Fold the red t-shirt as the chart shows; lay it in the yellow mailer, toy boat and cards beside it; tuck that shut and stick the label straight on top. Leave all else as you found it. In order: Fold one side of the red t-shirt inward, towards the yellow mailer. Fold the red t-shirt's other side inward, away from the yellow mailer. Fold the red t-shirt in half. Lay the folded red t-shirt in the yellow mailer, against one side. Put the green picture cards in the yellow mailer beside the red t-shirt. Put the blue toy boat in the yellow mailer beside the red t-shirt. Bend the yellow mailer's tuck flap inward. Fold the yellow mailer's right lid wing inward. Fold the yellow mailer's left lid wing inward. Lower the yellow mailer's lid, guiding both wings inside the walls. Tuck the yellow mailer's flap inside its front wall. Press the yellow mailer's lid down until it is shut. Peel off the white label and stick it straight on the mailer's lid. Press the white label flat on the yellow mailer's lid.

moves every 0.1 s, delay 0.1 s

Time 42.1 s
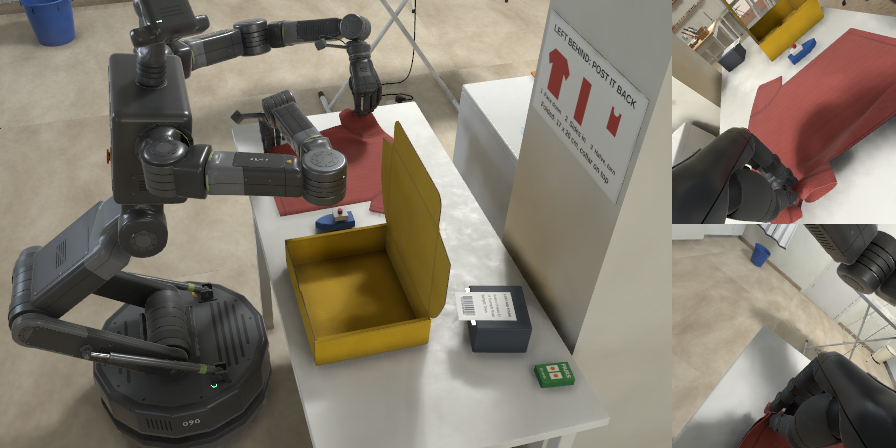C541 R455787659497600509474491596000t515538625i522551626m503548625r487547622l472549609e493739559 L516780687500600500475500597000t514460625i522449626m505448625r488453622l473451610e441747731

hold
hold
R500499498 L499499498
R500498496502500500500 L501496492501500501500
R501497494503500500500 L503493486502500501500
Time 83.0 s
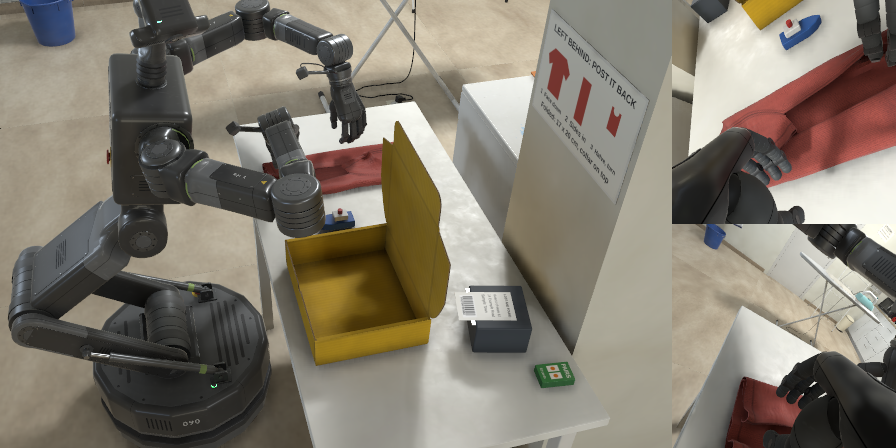C541 R463777630500599514501486599038t515520624i521573626m504573625r487574622l472576609e482727523 L501781667488597522448475582037t515480624i521427625m504427625r487426621l472424609e441732731

L486483508492486496500
L491489505495491497500e484496513
L495495502498497499500
hold
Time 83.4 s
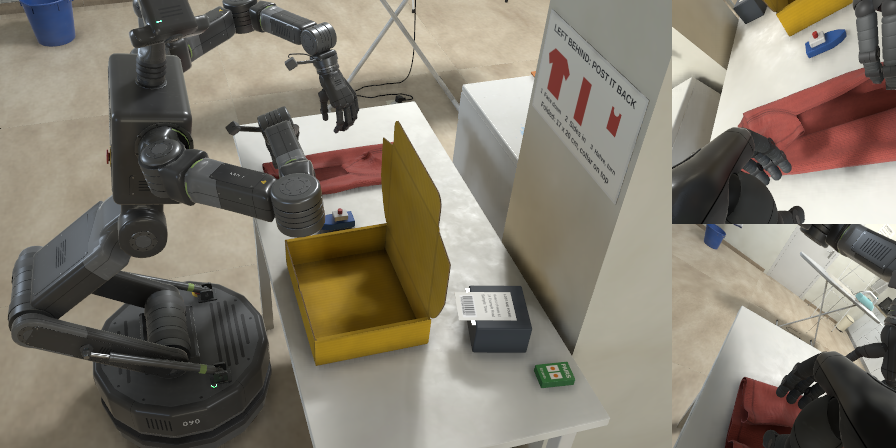C541 R463777630500599514501486599038t515520624i521573626m504573625r487574622l472576609e482727523 L497777669489599513437483576037t515480624i521427625m504427625r487426621l472424609e434731737

hold
hold
hold
B499500500
B491497501
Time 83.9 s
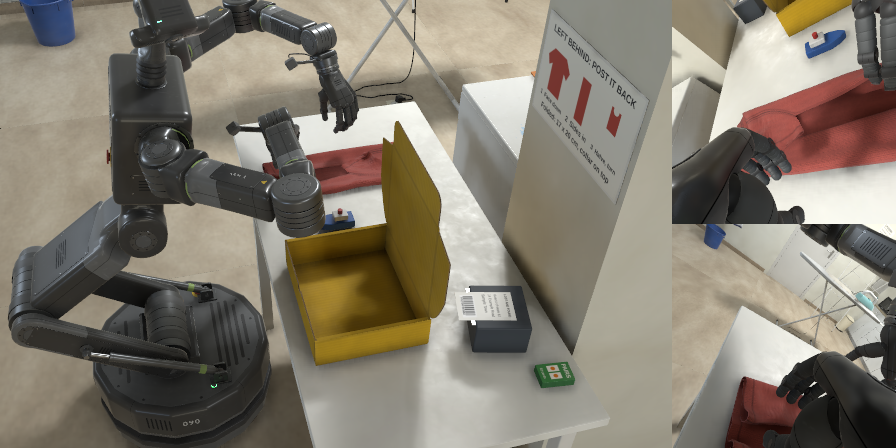C541 R463777630500599514501486599038t515520624i521573626m504573625r487574622l472576609e482727523 L497777669489599513437483576037t515480624i521427625m504427625r487426621l472424609e434731737

B477493501
R496498498500500499500 B466490502
B464490502
B473493501
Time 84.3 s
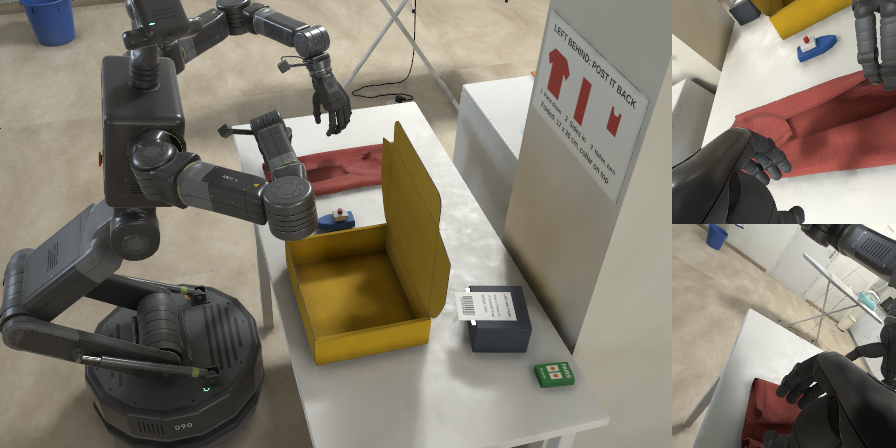C541 R454777625500599514500486599038t515520624i521573626m504573625r487574622l472576609e471727518 L488777664489599513437483576037t515480624i521427625m504427625r487426621l472424609e423730731

hold
hold
hold
hold
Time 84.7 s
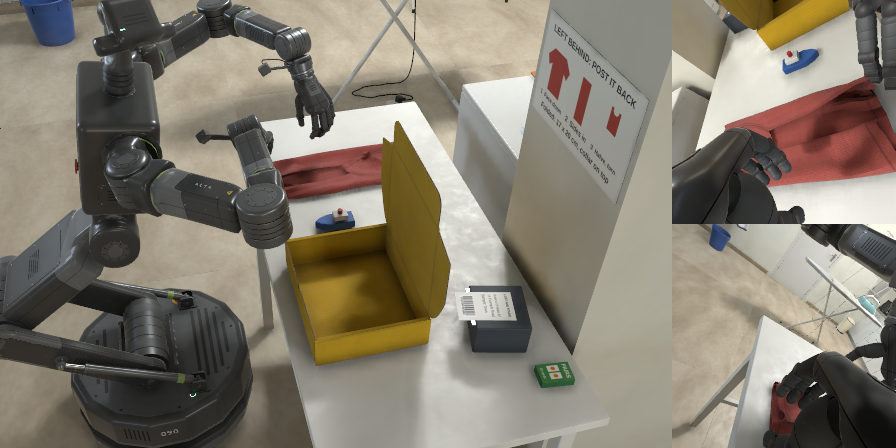C541 R450777623500599514500486599038t515520624i521573626m504573625r487574622l472576609e469728516 L484777661489598513437483576037t515480624i521427625m504427625r487426621l472424609e421731729

hold
hold
hold
hold
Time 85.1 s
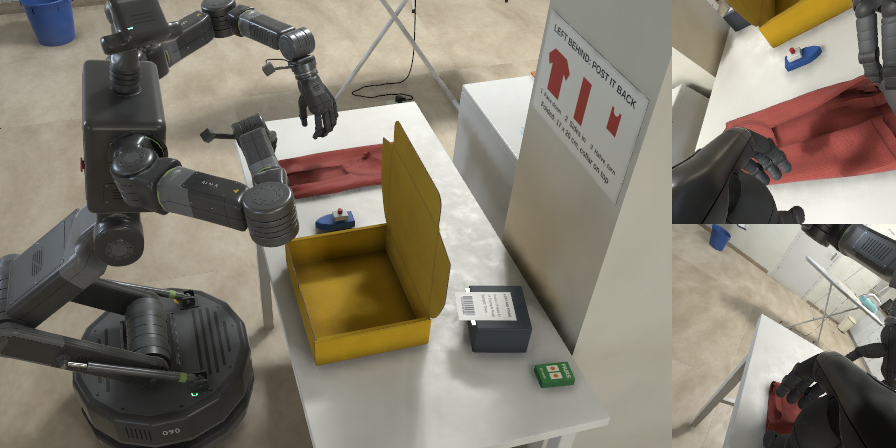C541 R449777623500599514500486599038t515520624i521573626m504573625r487574622l472576609e469727516 L483777661489599513437483576037t515480624i521427625m504427625r487426621l472424609e420731729

hold
hold
hold
R503499495499507500500t500498500i500502500m500502500r500502500l500502500 L489499497499495499500t500502500i500498500m500497500r500498500l500498500
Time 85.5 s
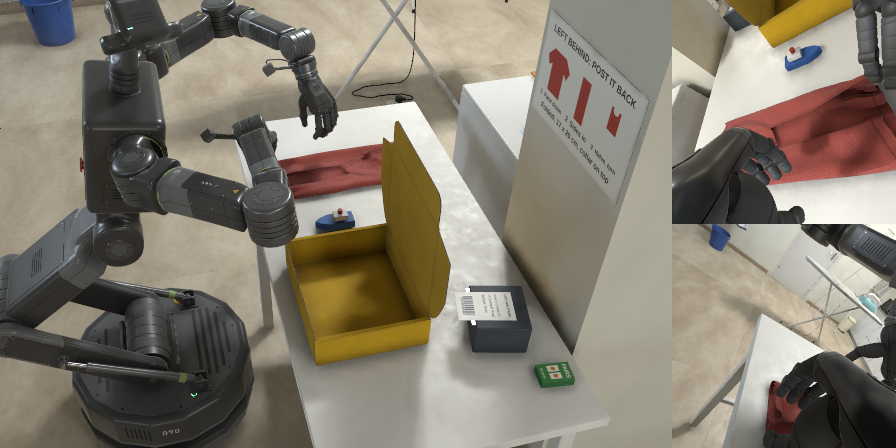C541 R450777623500599514500486599038t515520624i521573626m504573625r487574622l472576609e469727516 L484777661489598513437483576037t515480624i521427625m504427625r487426621l472424609e421731729

R508500491498513500500 L481499495498491497500
R511500488497517500500 L475499493497488496500
R511500488497517500500 L475499493497488496500
R511500489497517500500 L476500493497488497500
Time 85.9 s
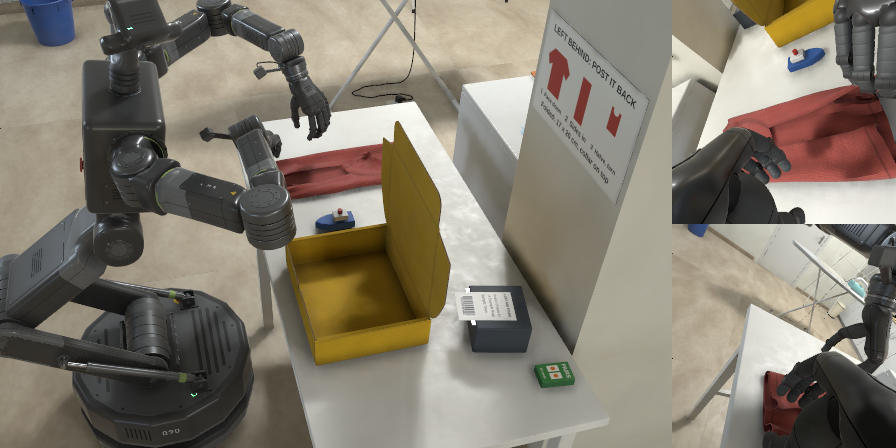C541 R453777620502599511517489598041t515519624i521575626m504575625r487576622l472577609e467727514 L477777659491599509428487568041t515481624i521425625m504425625r487425621l472423609e415731734

R511501491497517501500 L477501491497488497500
R511503493497517501500 L477503488497487497500
R510505494497517501500 L477505485497487497500
R511507496497517501500 L477507480498487497500e504499499
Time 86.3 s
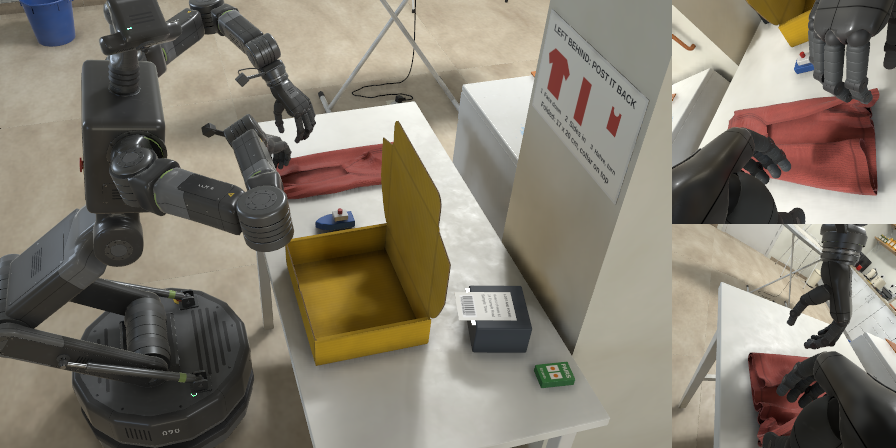C541 R458778616502600507539493592041t515519624i521575626m504575625r487576622l472577609e467727514 L468778655495600504417493555042t515481624i521425625m504424625r487425621l472423609e411731736

R511509498497517501500 L477509476498487497500
R512510500496517502500e509499516 L477510473498487496500
R511510500496516502500e509499515 L479510474498488497500
R508506501497511501500e506497512 L486506483499492498500
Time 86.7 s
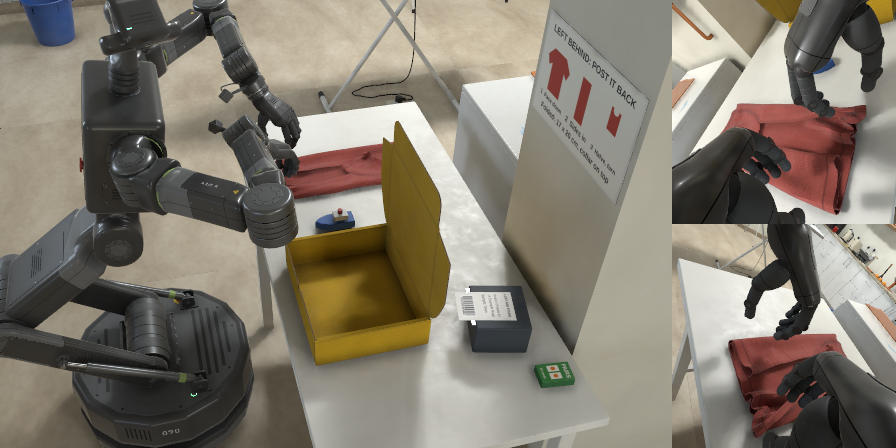C541 R463782615500600502560499580042t515519624i521575626m504575625r487576622l472577609e470728519 L459782646499600501408499539042t515481624i521425625m504424625r487425621l472423609e418732732

Re503500505 L494502493
R499499500
hold
hold
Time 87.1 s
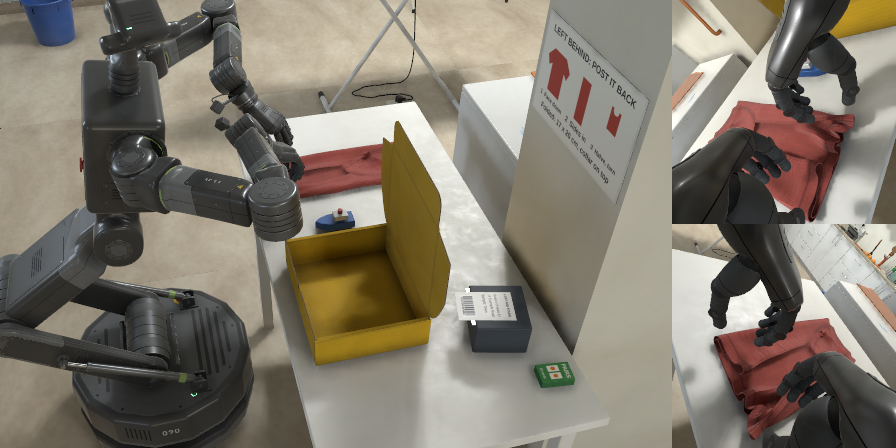C541 R464783615500600500565500576042t515519624i521575626m504575625r487576622l472577609e471728521 L457783643500600500406500535042t515481624i521425625m504424625r487425621l472423609e420733730

hold
hold
L499500499
hold
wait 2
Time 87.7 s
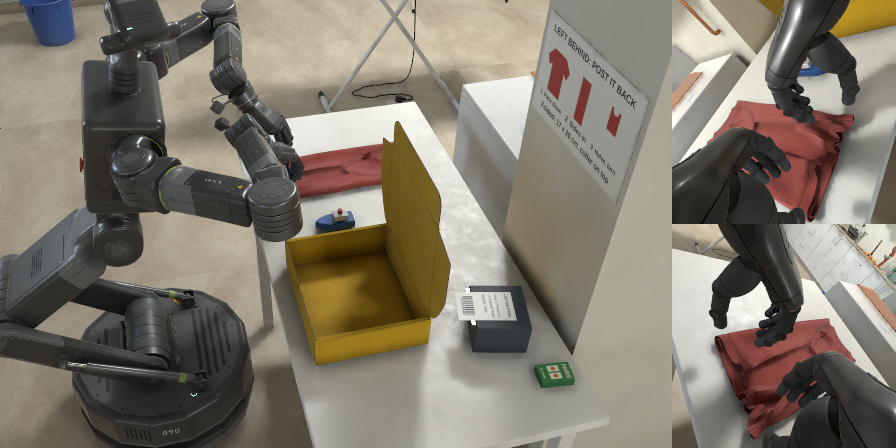C541 R464783615500600500565500576042t515519624i521575626m504575625r487576622l472577609e471728520 L457784643500600500406500535042t515481624i521425625m504424625r487425621l472423609e420733730

R500504501 L500504500
R500510502 L501509500
R500514502 L501513500
R501513502 L501513500
R501512502501499500500 L501512499
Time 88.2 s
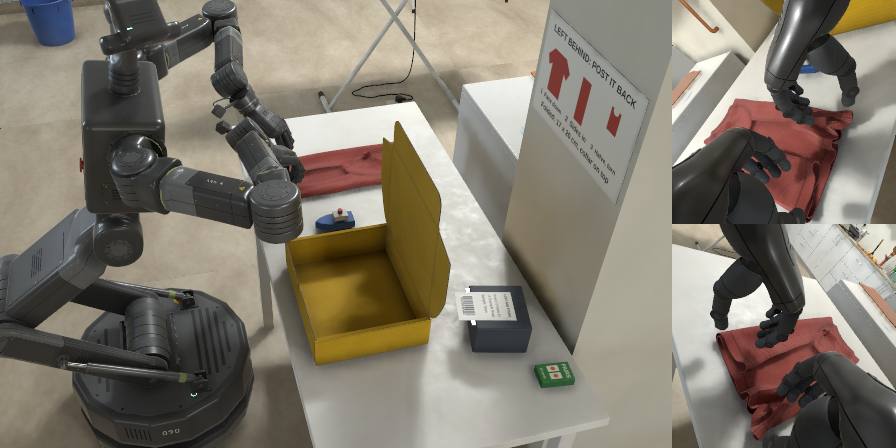C541 R465787616500600500565500576042t515519624i521575626m504575625r487576622l472577609e472731521 L458788643500600500406500535042t515481624i521425625m504424625r487425621l472423609e420736730

R500512502 L501511499
R500508501 L500507500
L499503500
hold
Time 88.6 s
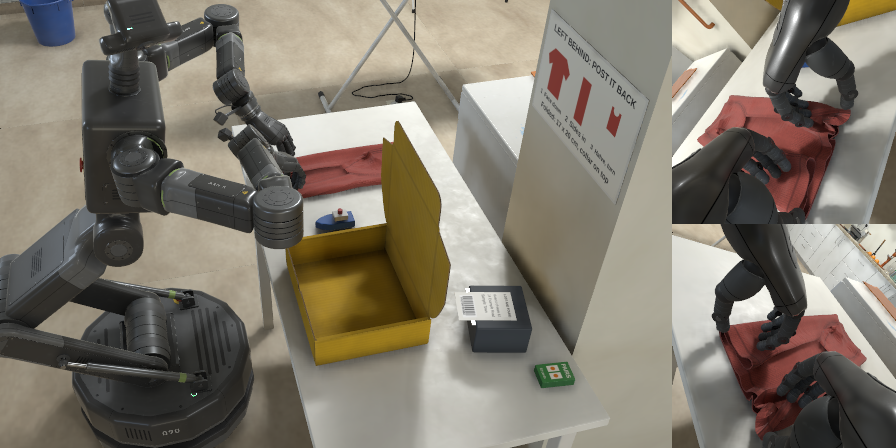C541 R465792616500600500564500577042t515519624i521575626m504575625r487576622l472577609e472734522 L458792643500600500406500535042t515481624i521425625m504424625r487425621l472423609e421738730

hold
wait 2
R500499499
hold
hold
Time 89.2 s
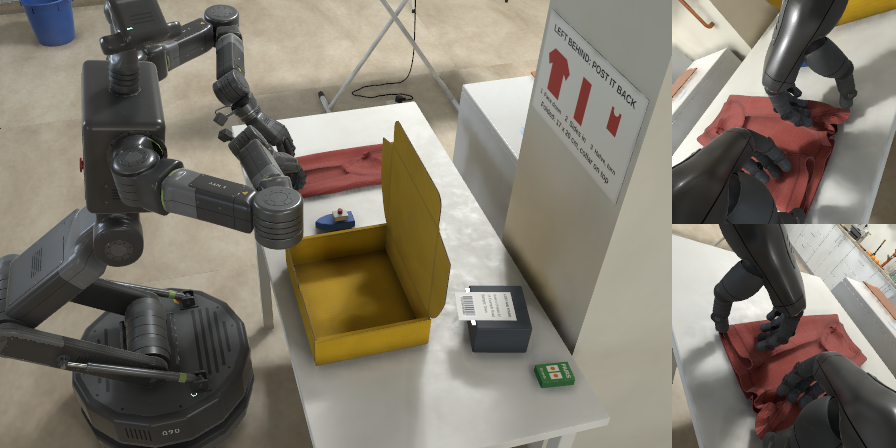C541 R465792616500600501564500577042t515519624i521575626m504575625r487576622l472577609e472734521 L458792643500600500406500535042t515481624i521425625m504424625r487425621l472423609e421739730

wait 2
R500500500 L500501500
R500502500 L500502500
R499503500 L499503500
R499503500 L499502500
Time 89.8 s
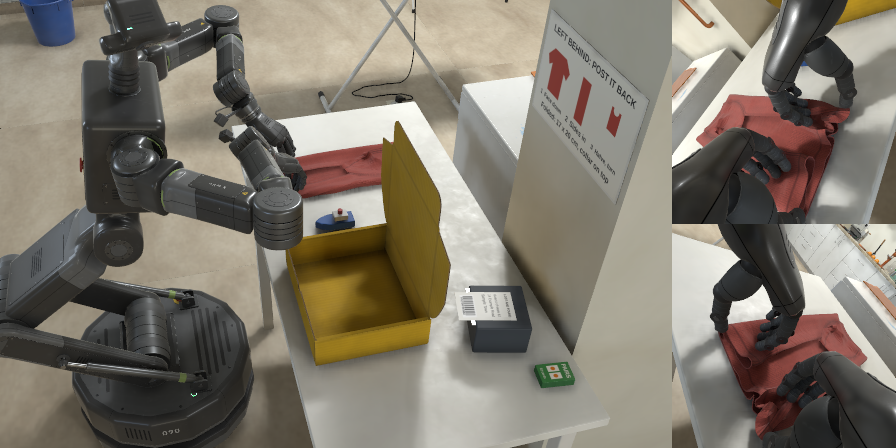C541 R465792616500600501564500577041t515519624i521575626m504575625r487576622l472577609e472734521 L458792643500600500406500535042t515481624i521425625m504424625r487425621l472423609e421739730

R499502500 L499502500
R499502500 L499503500
R499503500 L499503500
R499503500 L499503500
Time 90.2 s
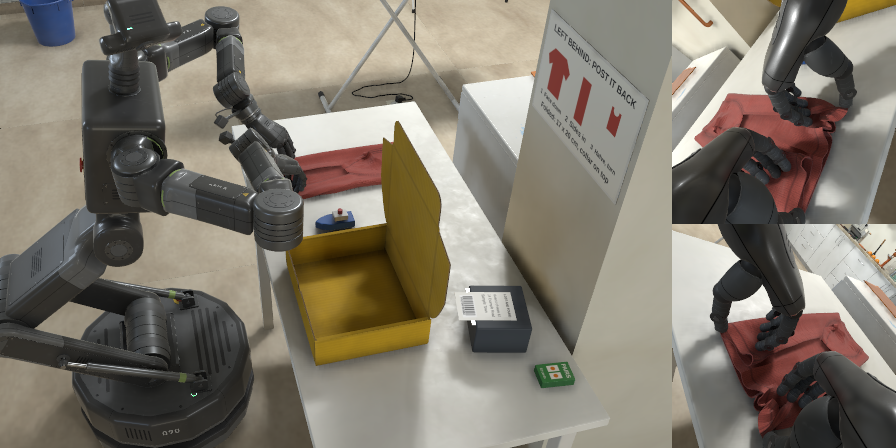C541 R465793616500600501564500577041t515519624i521575626m504575625r487576622l472577609e472735521 L458794643500600500406500535042t515481624i521425625m504424625r487425621l472423609e421740730

R499503500 L499502500
R499502500 L499502500
R499503500 L499502500
L499502500
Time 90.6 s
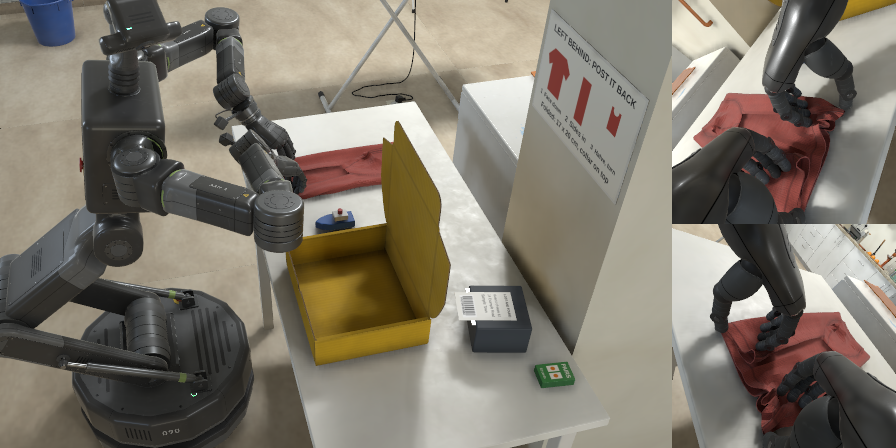C541 R465794617500600501564499577041t515519624i521574626m504575625r487576622l472577609e472736522 L458794643501600500406501535042t515481624i521425625m504425625r487425621l472423609e421741730

Ri500501500 Lm499500501
Rm500501501
Li500500501
Ri500502500 Lm500500501
Rt500503500i500497500m500499501r500497500l500496500 Lt500498500i500502500m500503500r500503500l500503500
R500502499t500505500i500495500m500496501r500495500l500494500 L500502501t500495500i500506500m500505500r500505500l500505500
Rt500505500r500495500 Lm500505500l500505500
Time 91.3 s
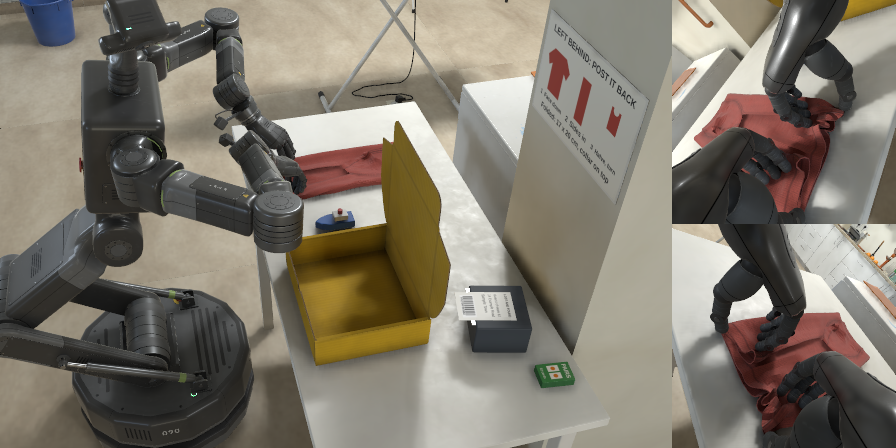C541 R466795617501600501564499577037t515521624i521572625m504573625r487573622l472574609e472736521 L459794643501600500406501535038t515480624i521427625m504427625r487427621l472425609e420741730

R501502499t500505500i500495500m500496501r500495500l500494500 L501502501t500496500i500505500m500505500r500505500l500505500
R501502499t500504500i500495500m500496501r500495500l500495500 L501502501t500496500i500506500m500505500r500505500l500505500
R501502500t500504500i500495500m500496501r500495500l500495500 L501502501i500506500m500505500r500505500l500505500
R502502500t500504500i500494500m500496500r500495500l500495500 L501502501t500496500i500505500m500504500r500505500l500505500
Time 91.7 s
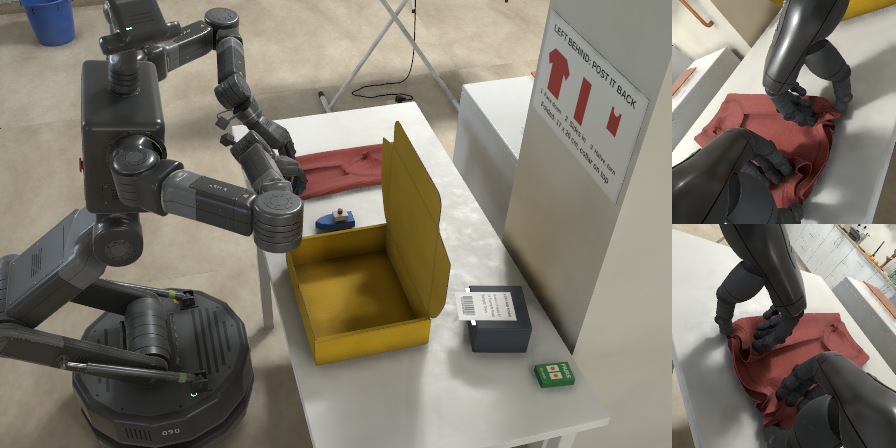C541 R466794617501600501564499577026t515526624i521567626m504567625r487568622l472568609e472736521 L459794643501600500406501535027t515475624i521434626m504433625r487433621l472431609e420741730

Rt500505500i500494500m500496500r500495500l500495500 L501502501t500496500i500506500m500504500r500505500l500505500
R502502499t500505500i500494500m500496501r500495500l500495500 L501502501t500496500i500505500m500504500r500505500l501505500
Rt500505500i500494500m500496501r500494500l500495500 Lt500496500i500505500m500504501r500505500l501505500
R502502499t500505500i500494500m500496501r500494500l501495500 L500502501t500496500i500506500m500504501r500505500l500505500
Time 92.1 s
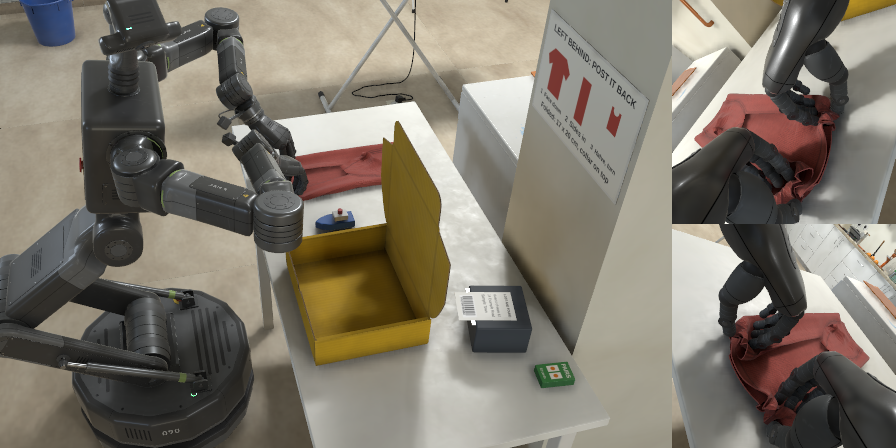C541 R467794617500600501564499577015t515531625i521560626m504561625r487562622l472562609e472736521 L460794643501600500406501535018t515471624i521439626m504438625r487439622l473437609e420741730

R502503499t500505500i500494500m500496501r500494500l501495500 L501502501t500495500i500506500m500504500r500505500l500505500
R502502499t500505500i500493500m500496501r500494500l500495500 L501502502t500495500i500506500m500505500r500505500l500505500
R502502499t500506499i500493499m500496500r500494499l500495500 L501502502t500495500i500507499m500505500r500505500l500505500
R502503499499501500500t500506499i500492498m500495500r500494499l500495500 L501502502t500495500i500507499m500505500r500505500l500505500
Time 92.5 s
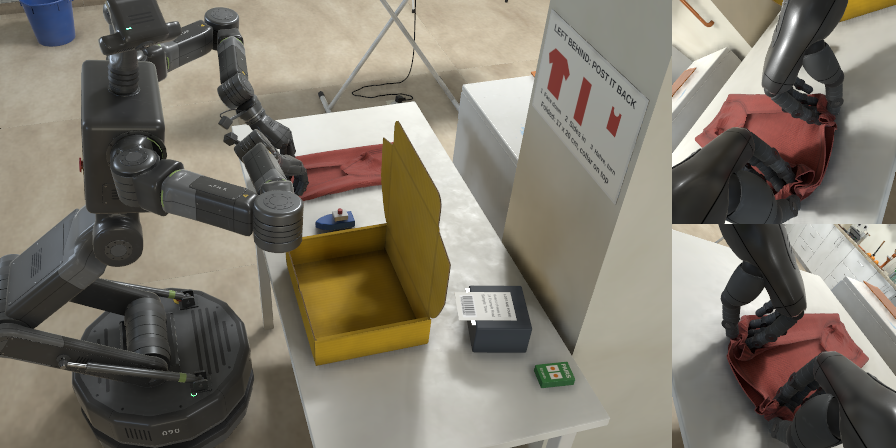C541 R468794617500600501564499577005t515535625i522554627m504556625r487555622l472555609e472736521 L461794643501600500406501535008t515467625i521445626m504443626r487445622l472444609e420741730

Rt500507499i500492498m500495500r500494500l500495500 Lt500494500i500507499m500506500r500505500l500505500
R500502499t500502499i499497499r500495500l500495500 Lt500493500i499507499m500505500r500506500l500505500
Rt500504499m499500500r500495500 Lt499492499m500506500r500505500l500505500
Rt501513496i498493497m500498499 Lt499496498m500504499
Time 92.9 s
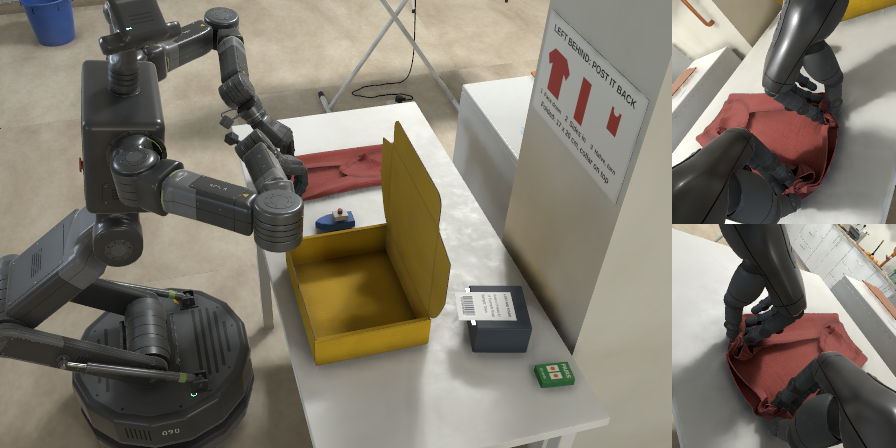C541 R469794617501600501565499576003t514533625i521550626m504552625r487549622l472550609e472736522 L462794643501600500406501535003t516466626i521449626m504448626r487451622l472450609e420741730

Rt502522493i499491496m500496498 Lt500486496i499507498
Rt503527491i499489496m500495498 Lt501478493i499511496m501505497
Lt502472490i499514494m501506497
hold
Ri499487495 Li496514494
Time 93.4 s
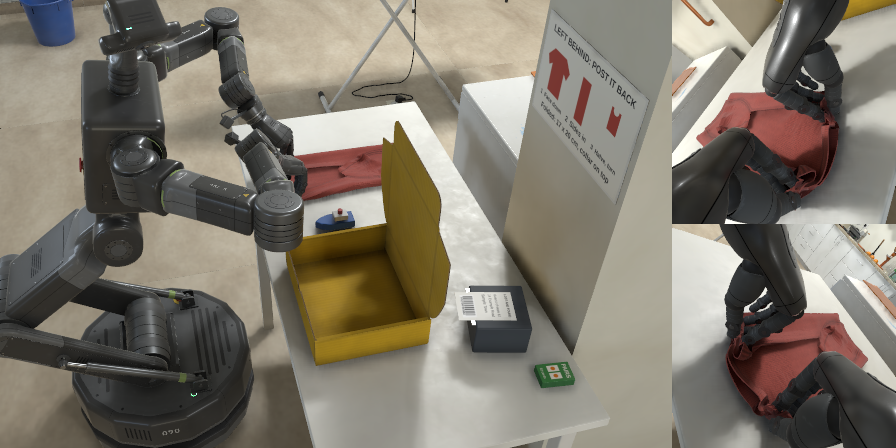C541 R469794617501600501565499576002t514535625i521551626m503552625r487548622l472549609e472736522 L462794644500600500406501535000t516464626i527452625m504449626r487452622l472452609e420741730

Rm501494498 Li493510496
hold
Li498513495
hold
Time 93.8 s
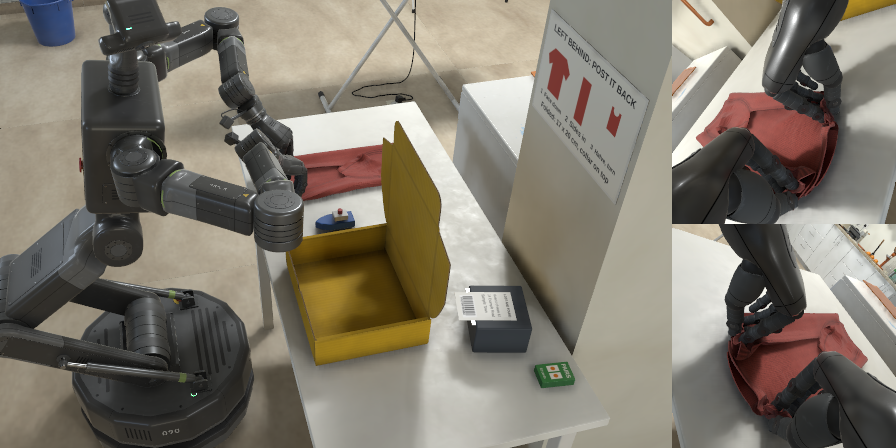C541 R469794617501600501565499576001t515535625i522551626m504552625r487548622l472549609e472736522 L462794643500600500406500535000t513464625i522451625m504449626r487452622l472452609e420741730

Li497512495
hold
L499502500
hold
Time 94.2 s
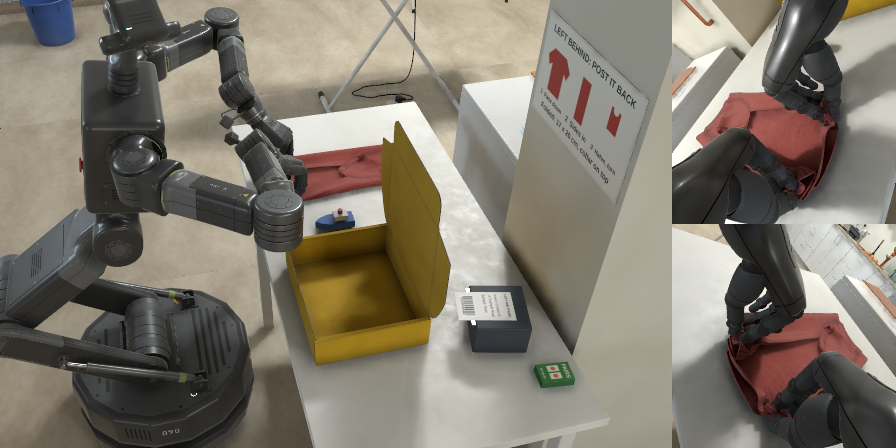C541 R469794617501600501565499576001t515535625i522551626m504552625r487548622l472549609e472736522 L461794643500600500406500535000t512464625i520451625m504449626r487452622l472452609e421741730

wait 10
R499497499 L500497501
R500491498 L500492502500500501500
R501486499499500501500 L501487502
R502483499 L501484501
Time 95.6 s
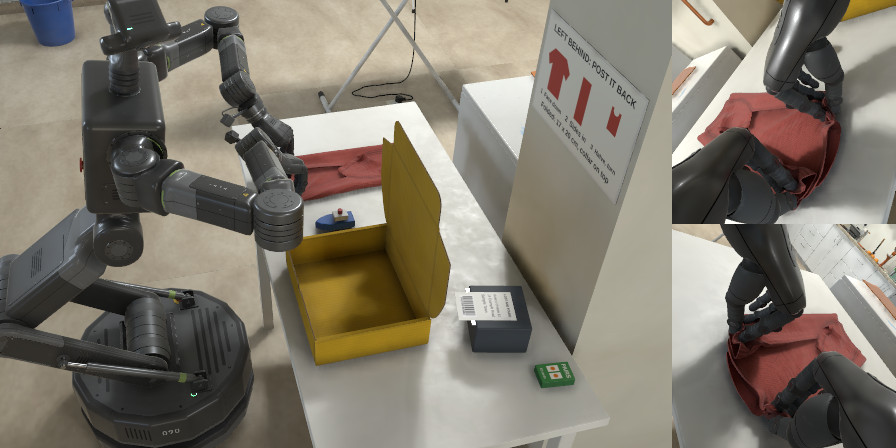C541 R469792617500600500565500576001t515536625i522551626m504553626r487547622l472549609e472734521 L462792644499600500406499535000t512464625i520451625m504449626r487453622l472452609e420739730

R503482500 L503482501
R506480501 L506480502
R508480502 L508479503
R510480502 L509480503
